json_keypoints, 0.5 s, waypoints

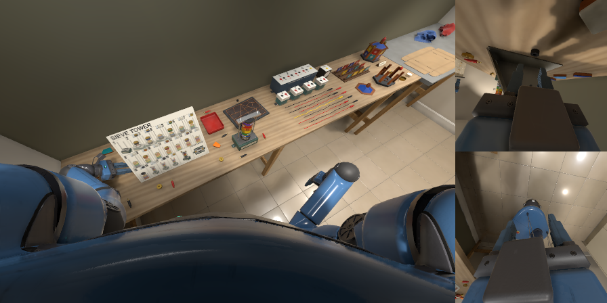R 316 -415 99, 0 0 -100, -65 -76 0, 69. L 400 578 51, 44 -55 -71, 77 63 0, 33. Base. Camera 96 4 840, 48 2 -87, 5 -100 0
{"right": {"points": [316.5, -415.3, 218.8, 344.8, -381.4, 98.7, 287.6, -449.2, 98.9]}, "left": {"points": [346.7, 644.1, 135.9, 420.5, 595.2, 50.7, 379.4, 561.6, 50.9]}, "base": [0.0, 0.0, 0.000]}

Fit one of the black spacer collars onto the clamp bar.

{"right": {"points": [316.4, -415.5, 218.7, 344.7, -381.7, 98.6, 287.5, -449.5, 98.8]}, "left": {"points": [348.2, 646.6, 107.9, 422.1, 598.0, 22.6, 380.9, 564.4, 22.6]}, "base": [0.0, 0.1, 0.000]}
